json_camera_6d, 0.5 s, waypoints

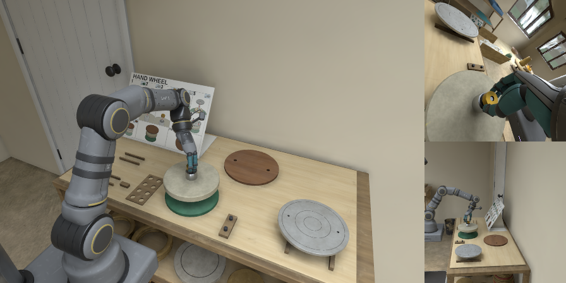R -69 78 882, -1 84 55, 28 53 -80, 26, tips 12 19 105, 18 58 106, 3 57 105. Base. Camera 701, 2 -84 -55
{"arm": {"position": [-0.069, 0.078, 0.882], "rotation": [0.959, -0.145, 0.243, 0.283, 0.526, -0.802], "gripper": 0.026, "thumb": [0.012, 0.019, 0.105], "index": [0.018, 0.058, 0.106], "middle": [0.003, 0.057, 0.105]}, "base": [0.000, 0.000, 0.000]}

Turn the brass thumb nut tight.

{"arm": {"position": [-0.069, 0.078, 0.882], "rotation": [0.427, -0.495, 0.757, 0.904, 0.245, -0.350], "gripper": 0.040, "thumb": [0.012, 0.013, 0.105], "index": [0.018, 0.066, 0.106], "middle": [0.003, 0.064, 0.105]}, "base": [0.000, 0.000, 0.000]}
